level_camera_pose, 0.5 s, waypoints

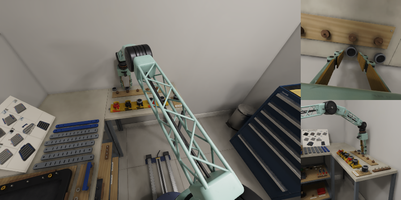R -251 740 1029, -2 99 13, -99 0 -17, 61. Base. Camera 780, 0 68 74, 100 0 0
R437685507498599513401500483061 B500500500

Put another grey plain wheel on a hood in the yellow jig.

R437687507498599513401500483061
